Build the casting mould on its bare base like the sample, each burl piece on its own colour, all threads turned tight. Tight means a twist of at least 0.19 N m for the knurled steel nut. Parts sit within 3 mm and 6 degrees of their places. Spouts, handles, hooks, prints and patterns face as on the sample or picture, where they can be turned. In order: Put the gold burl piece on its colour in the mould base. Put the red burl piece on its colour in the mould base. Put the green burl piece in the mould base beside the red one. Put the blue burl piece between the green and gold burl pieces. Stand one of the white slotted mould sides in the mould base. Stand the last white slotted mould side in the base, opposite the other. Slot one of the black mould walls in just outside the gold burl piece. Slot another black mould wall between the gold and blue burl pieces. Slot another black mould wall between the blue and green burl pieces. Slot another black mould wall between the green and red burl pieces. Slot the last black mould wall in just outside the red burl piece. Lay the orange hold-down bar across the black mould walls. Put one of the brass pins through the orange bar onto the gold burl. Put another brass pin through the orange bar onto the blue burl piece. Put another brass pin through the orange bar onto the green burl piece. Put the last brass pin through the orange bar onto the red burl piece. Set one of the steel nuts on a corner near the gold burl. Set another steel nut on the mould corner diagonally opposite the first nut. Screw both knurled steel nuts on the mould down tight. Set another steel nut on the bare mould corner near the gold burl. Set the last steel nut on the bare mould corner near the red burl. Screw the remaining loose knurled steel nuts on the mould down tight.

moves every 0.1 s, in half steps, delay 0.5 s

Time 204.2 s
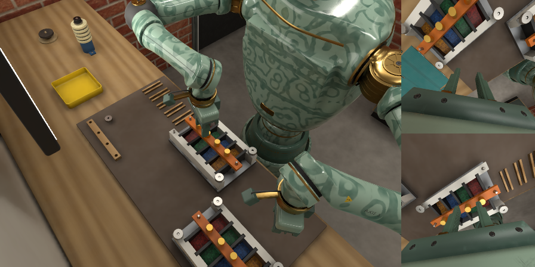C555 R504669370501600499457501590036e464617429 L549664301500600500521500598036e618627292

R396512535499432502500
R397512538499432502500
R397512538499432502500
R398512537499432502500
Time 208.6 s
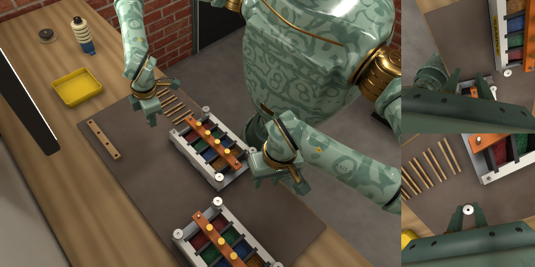C555 R469676381500600499554499416024e458605453 L546668327500600500404500471036e609614291

R511510496500488500500 L498504540501406498500
R503508500 L498504540500406500500
L496504541500406500500
L498504543500406500500
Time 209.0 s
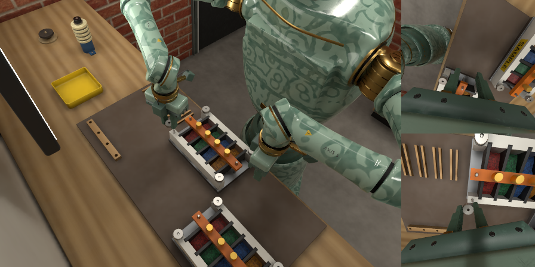C555 R483673376500600499588500452024e460601444 L545669335500600499445499416036e603608292

L496504541500406500500
L498506540502408501500
L499504536502418501500
L498502530500430500500
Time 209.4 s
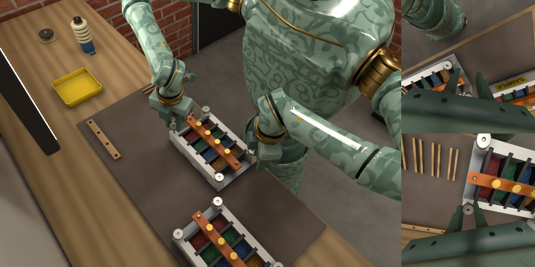C555 R485674375500600499591500459024e461601442 L544671344500600500512500401036e595603294

L497502521500450500500
L498502514502470501500e488500505
L502500507502486501500e497506500
hold
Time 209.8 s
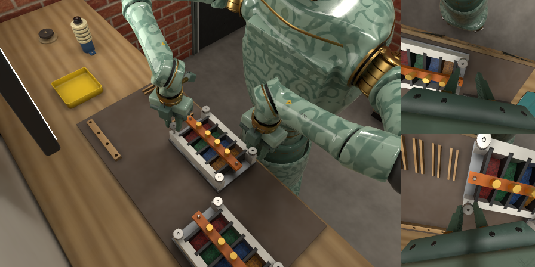C555 R485674376500600499591500459024e461601442 L543672353500600500572500430036e587595299

hold
hold
R500506500 L500506500
R500512500 L500516500
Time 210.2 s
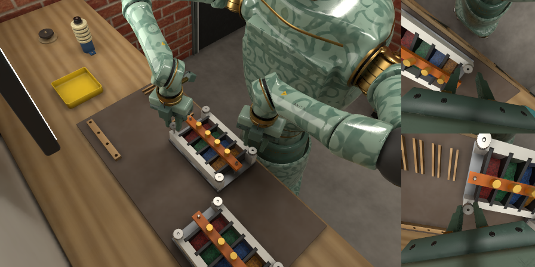C555 R485674376500600499591500459024e461601442 L543672357500600500590500457036e582592302

R502516501 L500526500
R502516501 L502532501
R500514500 L502528501500502500500
R502512501 L502520501
R502506501 L500510500500500500500
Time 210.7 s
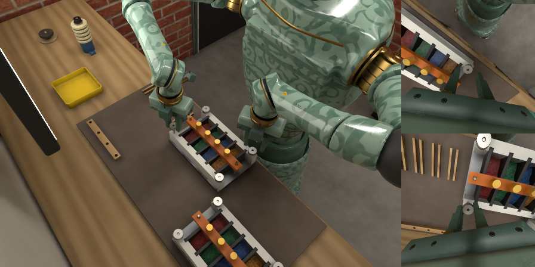C555 R485675376500600499591500459024e461602442 L543673357500600500590500457036e582592302

hold
hold
hold
hold
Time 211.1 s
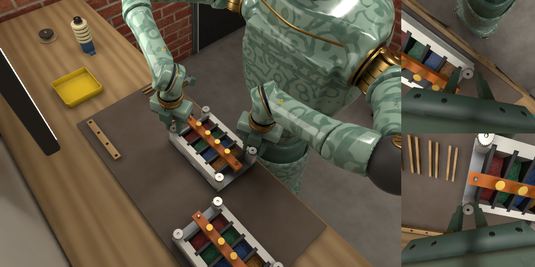C555 R485678376500600499591500459024e460604442 L543679357500600500590500457036e580597301

hold
L500498500
hold
hold
hold
L502498501500500500482
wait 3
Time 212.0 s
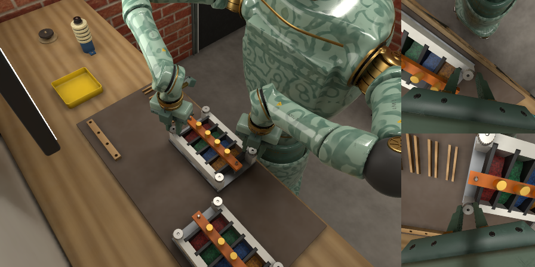C555 R485679376500600499591500459024e460604442 L543680357500600500590500457036e580598301

R502502501501526498500 L502500501500524500500
R502502501501568498500 L500502500500568500493
R503502500500600500500 L500502500500598500504
R503502500498610499500 L502502501500608500500
R503502500498612499500 L502502501500610500500
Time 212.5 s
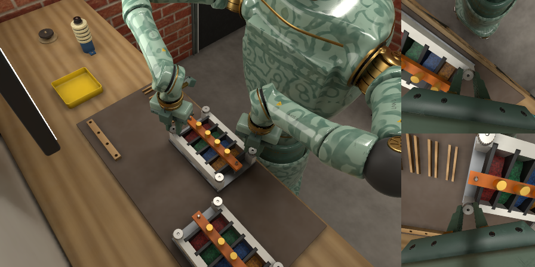C555 R485679376500600499591500459024e460604442 L543680357500600500590500457024e580598301

R503502500500612500500 L502502501500610500500e505538491
R502502501501612498500 L502502501500610500500
R502502501500612497500 L500502500500610500500
R502502501500612500500 L500502500500610500500
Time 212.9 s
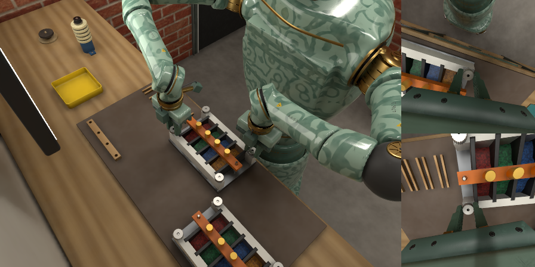C555 R485679375500600499566500425024e460606442 L543680357500600500565500424024e580600300

R502502501500612500500 L500502500502610501500
R502502501500614500500 L500502500502610501500
R502502501501614498500 L500502500500610500500
R502502501501612498500 L500502500500610500500e503538497
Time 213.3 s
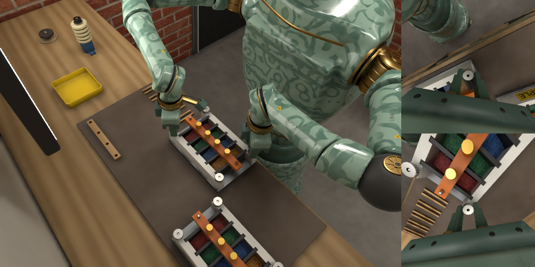C555 R485679375500600499491499400024e459610442 L543680357500600500490500401024e581607299

R500502503501612498500 L500502500500610500500
R500502503501612498500 L500502500499610502500
R502502504500612500500 L500502500500610503500
R502502504500612500500 L500502500502610501500
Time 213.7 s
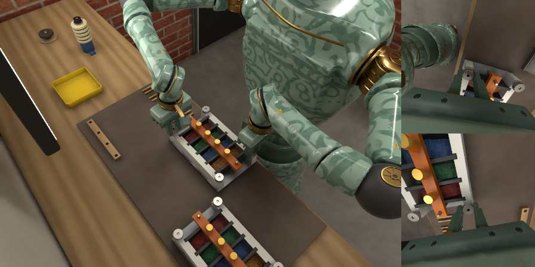C555 R485679375500600499421499439024e459614443 L543680357500600500421500439024e582613298

R502502504501612498500 L500502500500610500500
R502502504501612498500e503538503 L500502500499610502500e505540504
R502504504501614498500 L499502502500612503500
R503504503501614498500 L499502502502612501500
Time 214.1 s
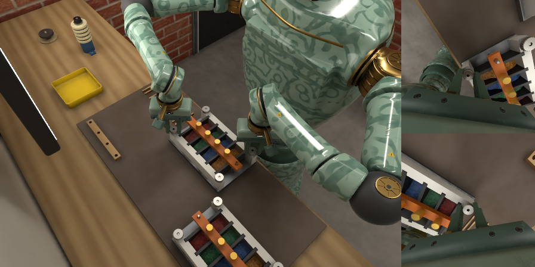C555 R485679375500600499401500516023e459619444 L543680357501600500401501515024e582620297

R503504503501612498500 L499502502502610501500
R503504503500612497500 L499502502502610501500
R503504503498612499500 L499502502502610501500e504540508
R503504503500612500500 L499502502502610501500
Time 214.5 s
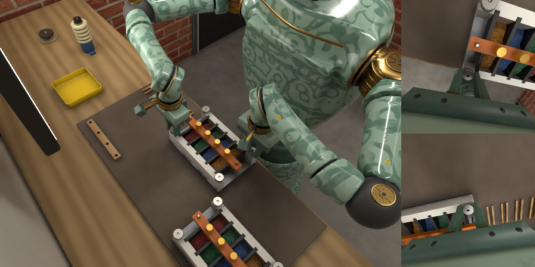C555 R484679375500600499444501583023e459625444 L543680357501600500442501582024e583626298

R503504503501612498500e506522500 L499502502502610501500
R503504503500612497500 L499502502502610501500
R503502503500612497500 L499502502502610501500
R503502503501588498500 L499502502502586501500e502536513
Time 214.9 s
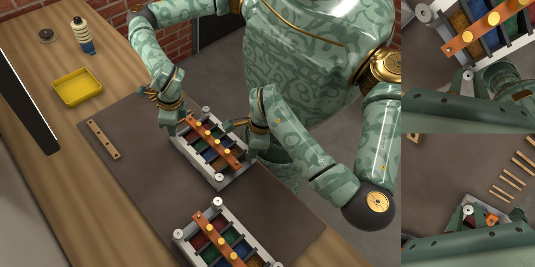C555 R484679376500600499523501597023e460632444 L543680357501600500520500598024e584633298

R503502503501546498500 L499502502500542500500
L499502502500512500500
hold
hold
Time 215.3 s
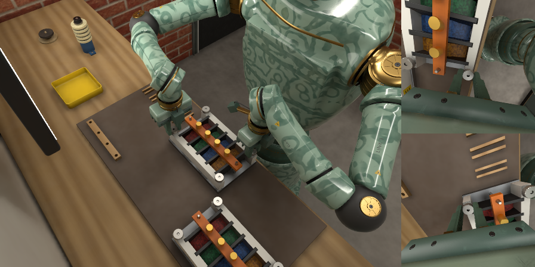C555 R484679376500600499587501550023e461637444 L543681357501600500585500553024e584640300

R502504501500500500511 L499502502500500500510
hold
R502502501
hold
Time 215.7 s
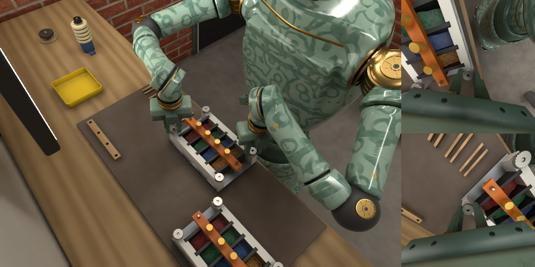C555 R484679376500600499599500512023e462640444 L543681357501600500599499517024e585644302

R502498501500476500500 L502498501500474500500
R502498501500432500500 L502500501500430500500
R500498500500398500500 L500500500500398500500
R500500500500388500500 L500498500500388500500e499468489
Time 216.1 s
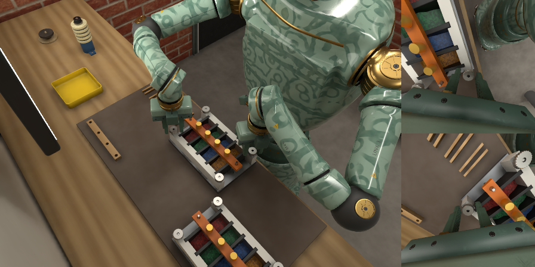C555 R485680376500600499599500512034e462640444 L543681357501600500599499516034e584644302

R500500500500388500500 L502498501500388500500
R502498501500388500500 L502500501500388500500
R502498501500386500500 L500500500500386500500
R500498500500386500500 L500498500500386500500e498470496
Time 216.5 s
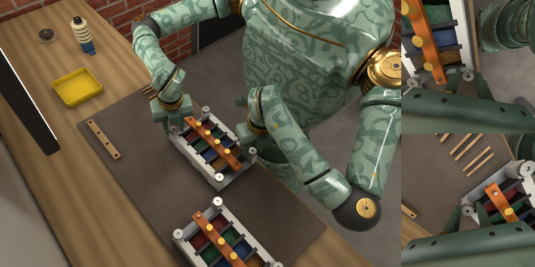C555 R485680376500600499594500534034e462638444 L543681357501600500592499539034e584642301

R500498500500388500500 L502498501500388500500
R500498500500388500500 L502500501500388500500
R502500501500388500500 L503500500498388499500
R501500498500388500500 L500498500498388499500e494470498
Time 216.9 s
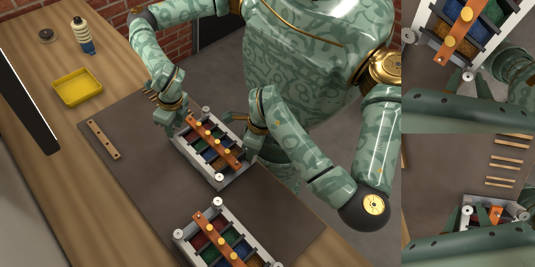C555 R485680376500600499539501592034e460631445 L543681357501600500534500594034e584635299

R503498500498388499500 L500498500500388500500
R502498501498388499500 L502500501500386500500
R500498500500388500500 L502500501500386500500
R500498500500388500500 L500498500500388500500
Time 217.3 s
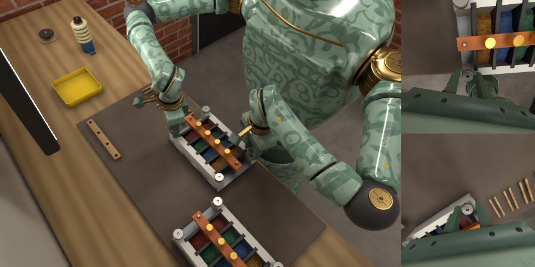C555 R485680376500600499457501590034e459625444 L543681357500600500453500588034e584628298

R500498500500386500500 L501498498500388500500e497474500
R502498501500386500500 L502500501500388500500
R500500500500388500500 L502500501500388500500
R500498500498388499500 L500498500500386500500
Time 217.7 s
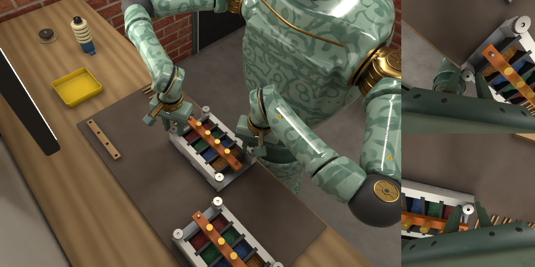C555 R485680376501600499404501529034e459619444 L543681357500600500403500524034e583621297

R500498500498388499500 L502498501500386500500
R500498500500388500500 L500500500500388500500e497476503
R503500500500386500500 L500500500500388500500
R503498500499386502500 L501500498500388500500
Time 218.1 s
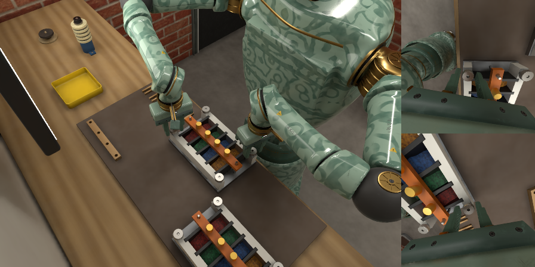C555 R485680375500600500414500449034e459614443 L543681357500600500417500445034e582615297

R502498501499412502500 L502498501500412500500
R500500500500456500500 L502498501500456500500
R500500500
hold
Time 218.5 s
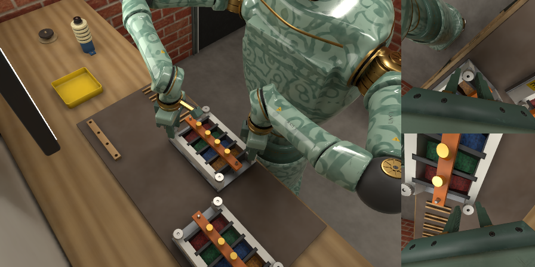C555 R485680375501600499480499402034e459609442 L543681357500600499485499401034e581608299

hold
R502498501500500500484 L502498501500500500484
hold
hold
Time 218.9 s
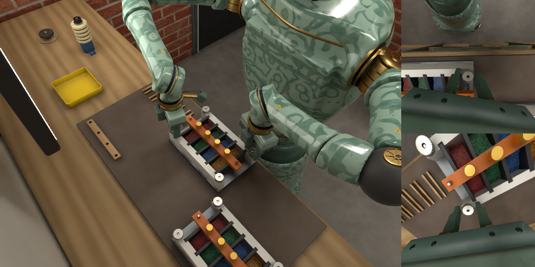C555 R485680375500600499540499408034e460606442 L543681357500600499544499410034e580603300

L500500500
R501500498500526500494 L500500500500526500500
R500500500500570500500 L500500500500570500493
R500500500500602500500 L500500500502600501504
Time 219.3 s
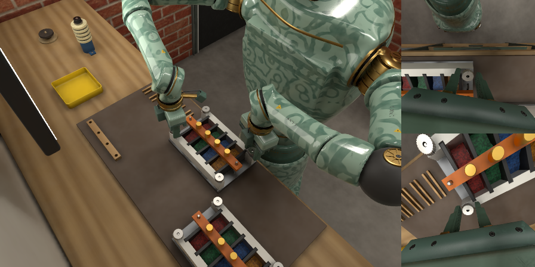C555 R485680375500600499540499408023e460606442 L543681356500600499545499411029e580603300

R500500500500612500500 L500500500500610500500e508536491
R502500501500612500500 L500500500500612500500
R502500501500612500500 L500500500500614500500
R502500501500614500500 L500500500500614500500
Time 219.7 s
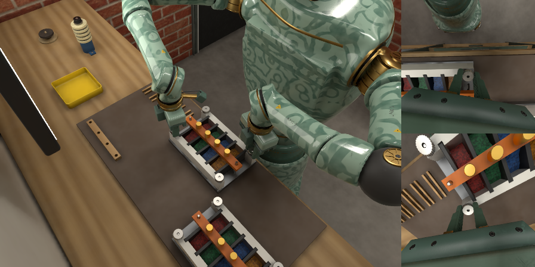C555 R485680375500600499534499406023e460606442 L543681357501600500538499408024e580603300

R502500501500614500500 L500500500500612500500
R502500501501612498500 L500500500500612500500
R502500501501612498500 L500500500500614500500e505536497
R503500503500614500500 L500500500500614500500
